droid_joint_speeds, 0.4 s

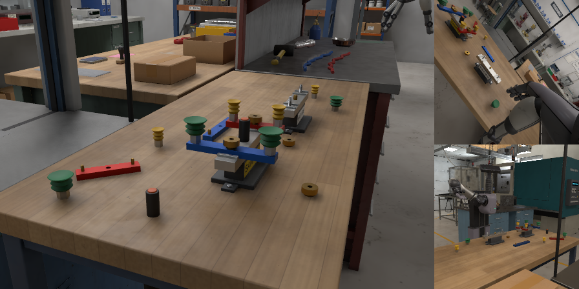R joints 34 135 133 94 146 53 144, 327 -518 1120, 0 0 -100, 100 0 0, 81, tips 13 -10 103, 18 89 104, 3 90 105, -11 90 102. Torso joints 772. Base. Camera 492 568 1204, 25 -90 -37, -96 -28 2

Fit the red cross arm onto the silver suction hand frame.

[0.01, 0.00, -0.01, 0.00, 0.00, 0.01, -0.01, 0.00, 0.000, 0.000, 0.000, 0.000, 0.000, 0.000, 0.000, 0.000, 0.000, 0.000, 0.000, 0.000, 0.000, 0.251, 0.132, 0.005]
